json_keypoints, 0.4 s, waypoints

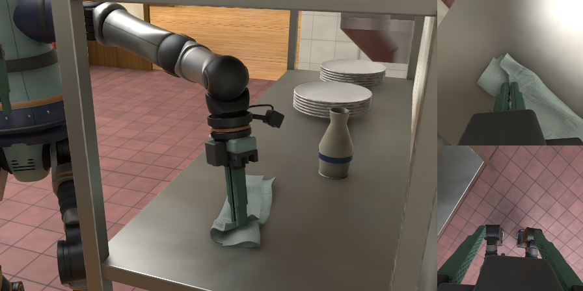R 408 43 173, 0 0 -100, 0 -100 0, 80. L 605 458 22, 18 6 -98, -92 -35 -19, 3. Camera 1262 288 432, -90 19 -38, 20 98 0
{"right": {"points": [408.2, 43.0, 292.6, 408.3, 93.0, 172.6, 408.3, -7.0, 172.6]}, "left": {"points": [582.9, 450.1, 139.6, 594.3, 453.6, 19.6, 615.8, 461.8, 24.1]}}

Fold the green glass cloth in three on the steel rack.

{"right": {"points": [408.3, 43.0, 293.0, 408.4, 93.0, 173.0, 408.3, -7.0, 173.0]}, "left": {"points": [582.1, 449.3, 155.6, 577.5, 446.7, 32.2, 631.1, 467.0, 43.7]}}
